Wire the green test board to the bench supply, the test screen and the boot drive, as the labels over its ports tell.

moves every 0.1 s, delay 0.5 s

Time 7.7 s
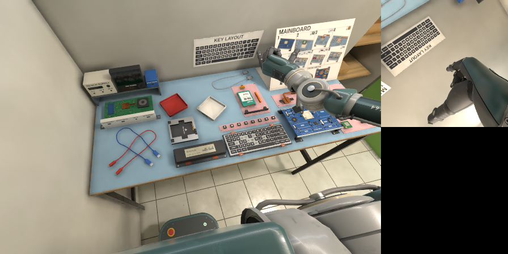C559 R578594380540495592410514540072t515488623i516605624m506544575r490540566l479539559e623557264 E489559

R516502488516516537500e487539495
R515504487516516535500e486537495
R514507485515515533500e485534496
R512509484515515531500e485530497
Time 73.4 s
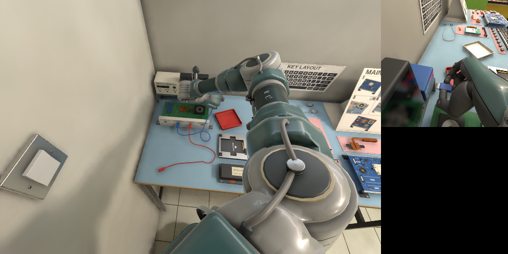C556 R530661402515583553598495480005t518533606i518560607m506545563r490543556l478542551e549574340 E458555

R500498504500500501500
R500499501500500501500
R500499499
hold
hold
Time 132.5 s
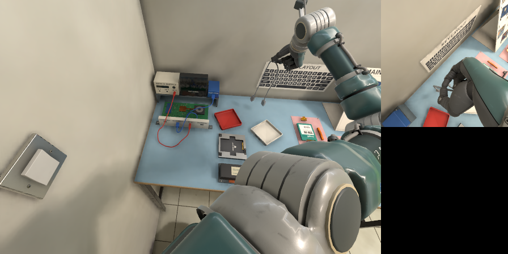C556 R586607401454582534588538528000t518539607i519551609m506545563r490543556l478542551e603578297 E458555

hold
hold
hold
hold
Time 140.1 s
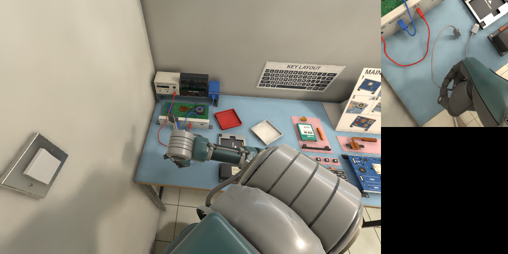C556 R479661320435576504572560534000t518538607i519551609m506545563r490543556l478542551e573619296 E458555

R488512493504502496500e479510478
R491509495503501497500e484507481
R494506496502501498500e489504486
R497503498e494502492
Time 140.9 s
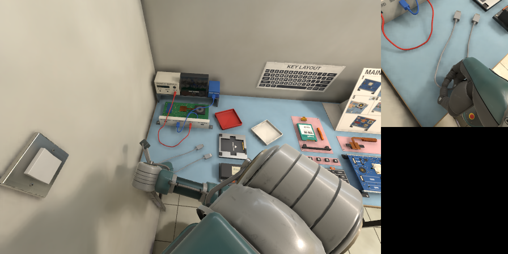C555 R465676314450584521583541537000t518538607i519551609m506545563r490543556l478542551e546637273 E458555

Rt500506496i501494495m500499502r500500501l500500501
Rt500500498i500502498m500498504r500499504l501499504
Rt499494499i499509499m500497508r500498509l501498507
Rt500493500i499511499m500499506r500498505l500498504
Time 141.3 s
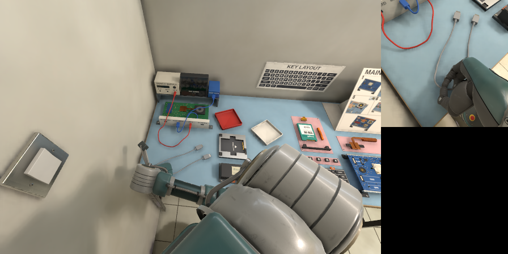C555 R464677314451584522584539537000t518538607i519551609m506545563r490543556l478542551e545637271 E458555

Rm500500504
Rt500497500m500500502r500500502l500500502
Rm500501504r500500502
hold
Rr500500502
Rl501499501
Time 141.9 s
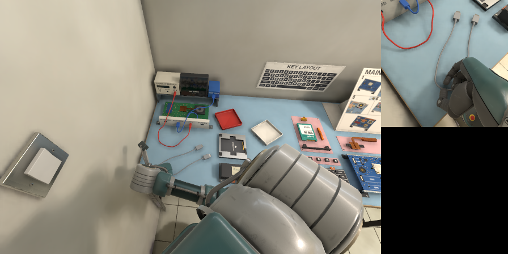C555 R464677314451584522584539537003t518533606i518560607m507543570r490541563l478540557e545637271 E458555

hold
hold
R504493498t499495500i499504500e501500492
R508486497t499492501i499507500e503501486
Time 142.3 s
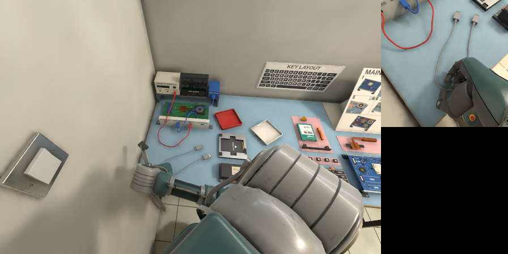C555 R464677314451584522584539537007t518532606i518563607m507544574r490541565l478540559e545637271 E458555

R511479497500497500500e509499492
R512477498501493499500t500496500
R511483502502488499500
R508491504502484499500
R506495505501482499500
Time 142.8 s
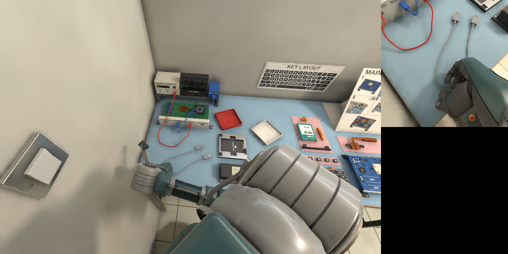C556 R465675313451584522584539538010t517529606i518565607m507544574r490540566l479539560e545637270 E458555

R505496506502481499500
R505497506502481499500e525488521
R505497505502481499500
R504497505502481499500
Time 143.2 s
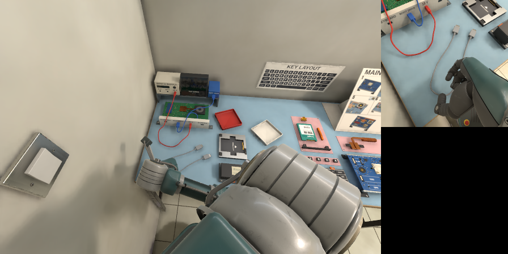C555 R470667314448584515577538551018t517524606i517570607m507544574r490540566l479539560e552635271 E458555

R504497505502481499500
R504497506502481500500
R505497506502481500500e523479522
R505497506502481500500
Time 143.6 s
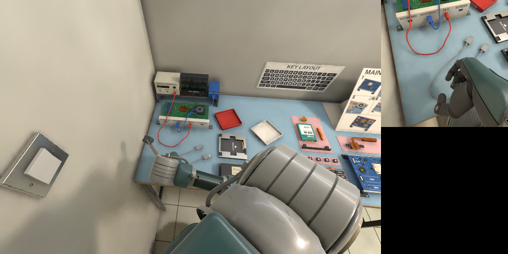C555 R472666316447585504563536569018t517524606i517570607m507544574r490540566l479539560e560632277 E458555

R504498505502481500500
R504498505502481500500
R504498505502481500500
R504499505502481500500
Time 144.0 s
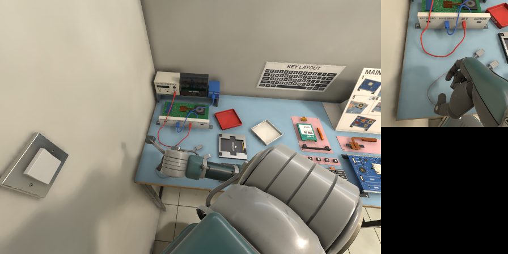C556 R474665319449585490538533586018t517524606i517570607m507544574r490540566l479539560e571624287 E458555

R504499505502481500500
R504499505502481501500e514471522
R504499505502481501500
R504499505502481501500
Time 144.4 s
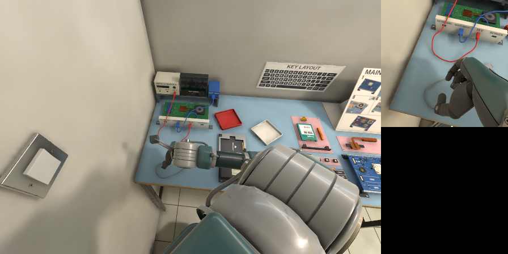C556 R476664320452586480516530594018t517524606i517570607m507544574r490540566l479539560e577617294 E458555

R504499506501481501500
R504499505501481501500
R504499505502481501500
R503499505502481501500
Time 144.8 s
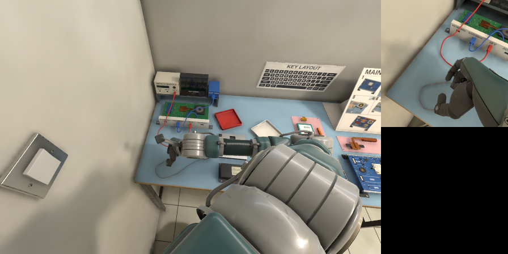C556 R479664323460586469485528595018t517524606i517570607m507544574r490540566l479539560e584603304 E458555

R503500504501481501500
R504500504501481501500
R504499505501481502500
R504499505501481502500
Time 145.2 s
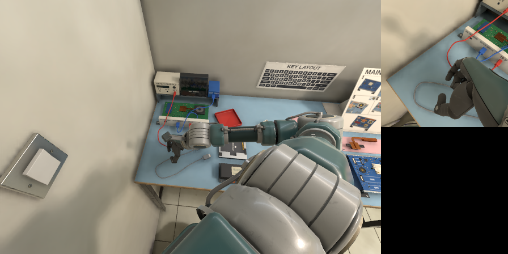C556 R481664325469586460459525588018t517524606i517570607m507544574r490540566l479539560e585593312 E458555

R504499505501481502500
R504500504501481502500
R504500503501481502500
R504499503500480502500
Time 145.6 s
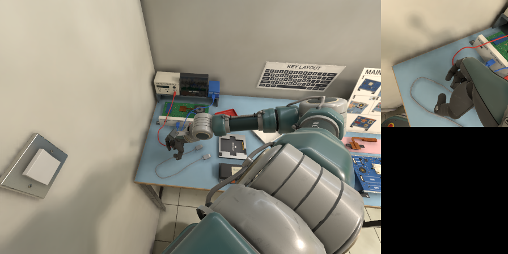C556 R483664327479586454436523573018t517524606i517570607m507544574r490540566l479539560e584586317 E458555

R503499503500481501500
R501499501501488501500
hold
hold
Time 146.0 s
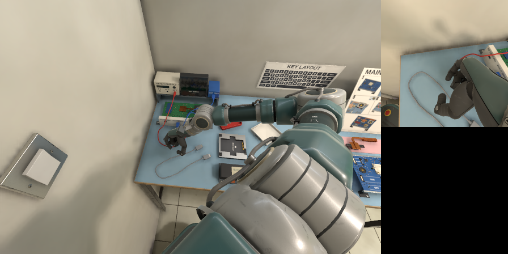C556 R485664330488586451419520556018t517524606i517570607m507544574r490540566l479539560e583583320 E458555

hold
R502500502500492501500
R503500504500485501500
R503499504500481502500
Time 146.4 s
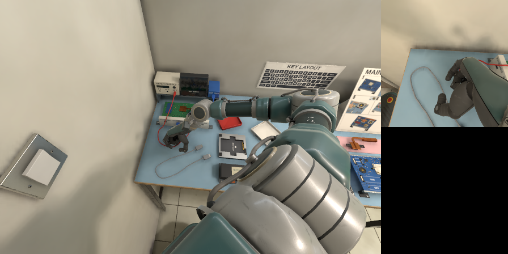C556 R486664331497587450409519537018t517524606i517570607m507544574r490540566l479539560e581585321 E458555

R503500503500481502500
R504500503499481501500
R504500504499481501500
R504500504499481501500
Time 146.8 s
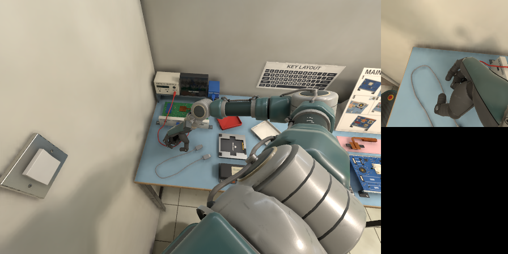C556 R487664332500587450406518530018t517524606i517570607m507544574r490540566l479539560e580586321 E458555

R504500503500481502500
R504500503500481502500
R504500503499481501500
R504500504499481501500
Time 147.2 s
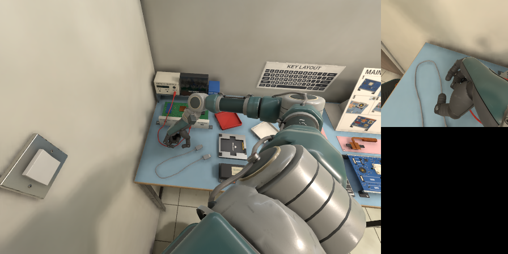C556 R489664334512586451401516503018t517524606i517570607m507544574r490540566l479539560e575591322 E458555

R504500503499481501500
R504500503499481501500
R504500503499481501500
R504500503499481500500
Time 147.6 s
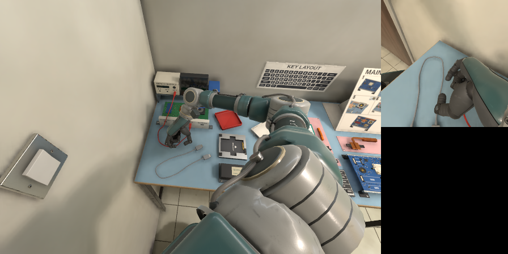C556 R491665336525586455405513472018t517524606i517570607m507544574r490540566l479539560e566596325 E458555

R504500503498481500500
R504500503498481500500
R504501503498481501500
R504500502498481501500
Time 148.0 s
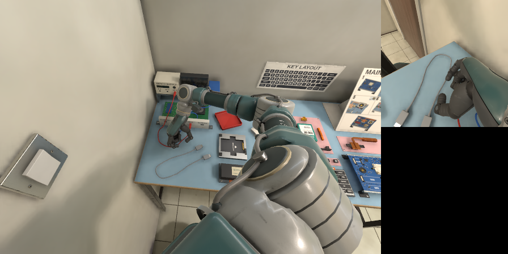C556 R493665338533586461414510449018t517524606i517570607m507544574r490540566l479539560e560597326 E458555

R504500502499481500500
R504500502499481500500
R504500503498481500500
R504500503498481500500e483495506
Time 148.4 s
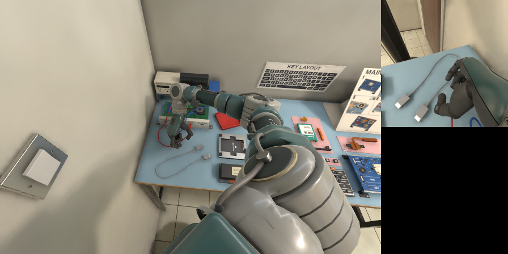C556 R496665341543585471435507425018t517524606i517570607m507544574r490540566l479539560e550599329 E458555

R504501502498481499500e485489508
R505501502498481499500e486487509
R505500502499481500500e487490508
R505500502499481500500e488490507
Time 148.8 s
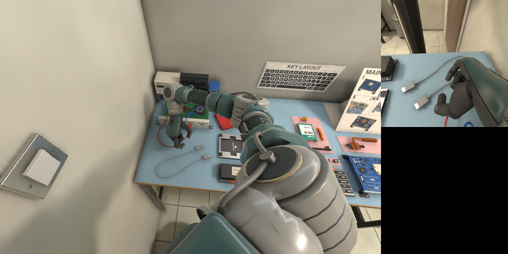C556 R498665343549585481458504409018t517524606i517570607m507544574r490540566l479539560e543600331 E458555

R505500502498481499500e487488507
R505500503498481499500e487489507
R504500502498481499500e489490506
R505500502498481499500e490491505
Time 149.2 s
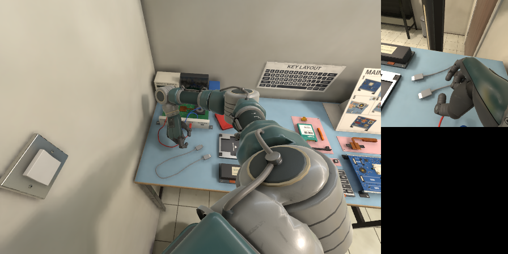C556 R500666345553584492482502402018t517524606i517570607m507544574r490540566l479539560e539596333 E458555

R505500502499482499500e491491504
R505500502499482499500e491491504
R505500501499483499500e492494504
R504500501499487499500
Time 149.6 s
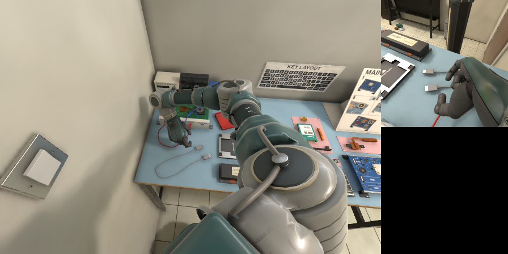C556 R502666347554584507514499401018t517524606i517570607m507544574r490540566l479539560e533590337 E458555

R502500500499492499500
hold
R500499499500499500500
hold
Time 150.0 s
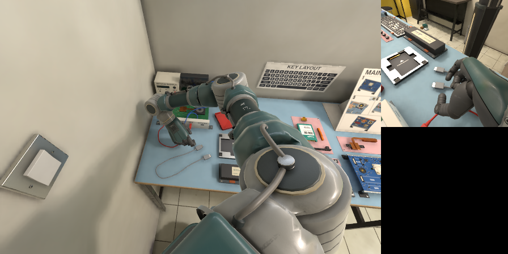C556 R504667349552583519539496408018t517524606i517570607m507544574r490540566l479539560e530587338 E458555

hold
R504506493
R508514488
R511522483
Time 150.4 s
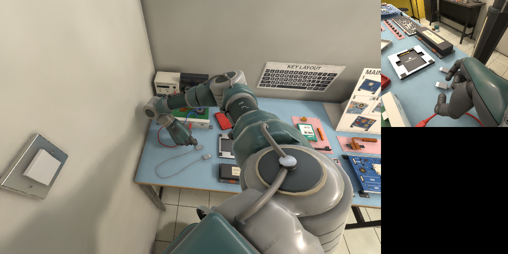C556 R505667350551583522546495411018t517524606i517570607m507544574r490540566l479539560e530586338 E458555

R512526482
R508524487
R504520494
R501514497
R500510498
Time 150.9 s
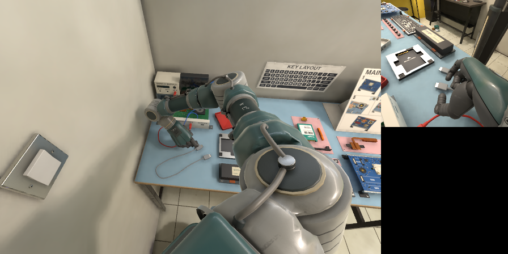C556 R507671347551583522546495411018t517524606i517570607m507544574r490540566l479539560e532589337 E458555

hold
R500501499
hold
Rt499499501
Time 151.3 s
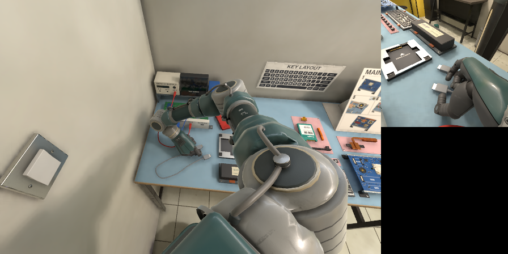C556 R510680343551583522546495411018t517524606i517570607m507544574r490540566l479539560e531593336 E458555

Rt498499501
hold
Rt499502501i500498500
Rt499504501i500495500
Rt500504501
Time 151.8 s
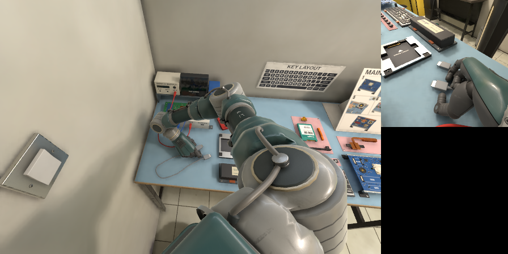C556 R510682343551583523546496411018t518524606i517570607m507544574r490540566l479539560e530594335 E458555

R501501498i501495500
Ri501495500
Rt499503500
Rt499503500i500495500
Rt499504500i500495500
Rt499501500i500499500
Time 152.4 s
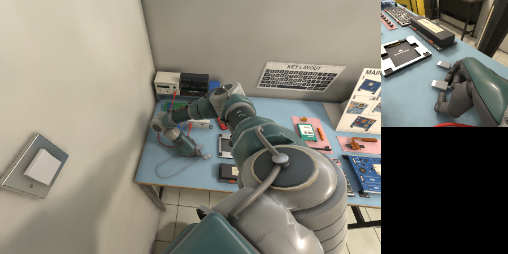C556 R510682343551583523546496411013t518527606i517566607m507544574r490540566l479539560e530594335 E458555

Rt499504499i501496498m500500499r500500499l500500499
Rt499507498i501494497m500500497r500500497l500500497
Ri501493497l501500497
R501500498t499507497m500500497r500500497
R501497498m500500497r500500497l501501497
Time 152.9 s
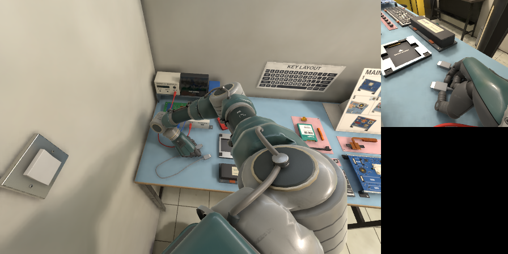C556 R510682343551583523546496411009t519529607i518561608m507544574r490540566l479539560e530594335 E458555

R501492498m500500497
R500485498t500505498i501494497m500500497r500500497
R500481499t500503498i501495498m500500497r500500497l500500498
R500482499t500502498i501496498m500500497r500501498l500501498
R500487499
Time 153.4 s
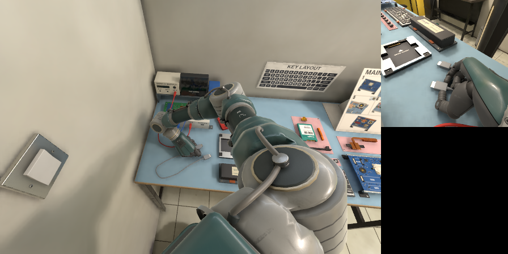C556 R510682343551583523546496411008t519530607i518561608m507544571r490540563l479539557e530594335 E458555

R500493498m499500500l500501500
Rm500500501l500500501
hold
hold
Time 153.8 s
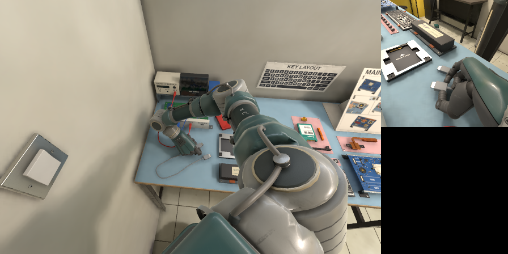C556 R510677343551583522546495411007t518530607i518561609m507544567r490540560l479540554e533591336 E458555

R500497500500497500500
R501495501500494500500
R502491503501490500500e501491504
R503488505501486500500
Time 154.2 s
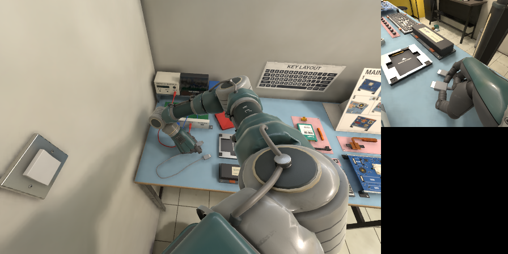C556 R510674343551583522546495411007t518530607i518561608m506544566r490541559l479541553e534590337 E458555

R504487505500484500500
R504489505500483500500
R504492506501482500500
R504495507501482500500
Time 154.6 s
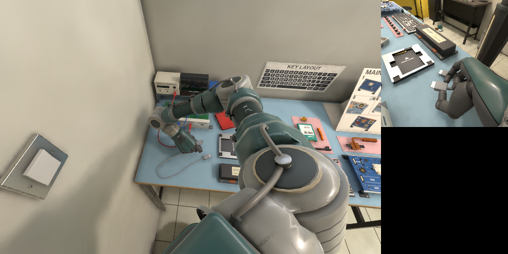C556 R510672344550583525551495414007t518530607i518561608m507544566r490541559l479541553e534589337 E458555

R504498506500483500500
R504499506500483500500
R504501506500483500500
R504504506500482500500
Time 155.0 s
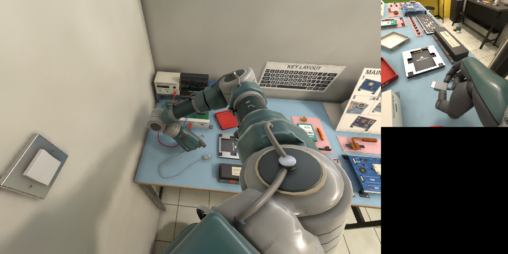C556 R511668347542583537570496429007t518530607i518561608m507544566r490541559l479541553e536585339 E458555

R504507507501482500500
R505509507501483500500
R505510509500485500500
R504511511500487501500
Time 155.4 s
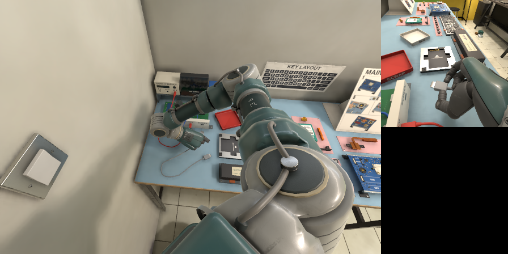C556 R513667351531583546586496450007t518530607i518561608m507544566r490541559l479541553e539583340 E458555

R503510514500491501500
R503508516500495500500
R502504513
R501502508
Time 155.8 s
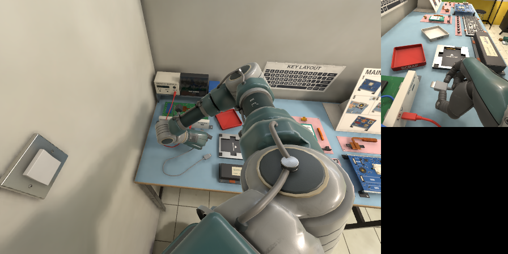C556 R514670355518583553596496473007t518530607i518561608m507544566r490541559l479541553e541582340 E458555

R500500503
hold
hold
hold
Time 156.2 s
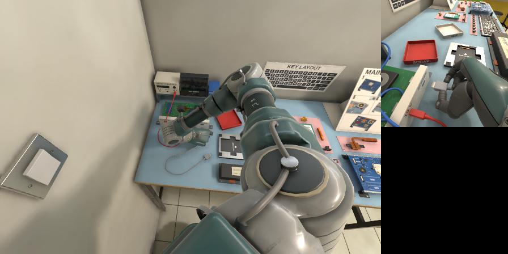C556 R515675361511583554599497484007t518530607i518561608m507544566r490541559l479541554e542582339 E458555

R500499500
R500499502501500500500
R500498503501500499500
R500499503
R500499503
R500499503
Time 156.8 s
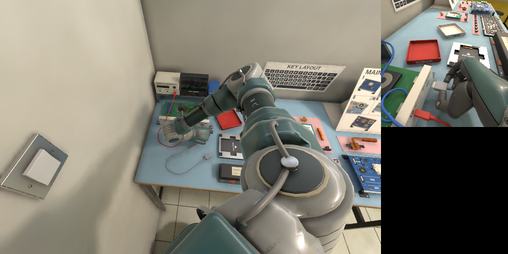C556 R515675363511583554599497484007t518530607i518561608m507544566r490541559l479541554e542582339 E458555

R501499502
R501499502
Ri501495498
Rt501503499i501494497m500500499r499501500
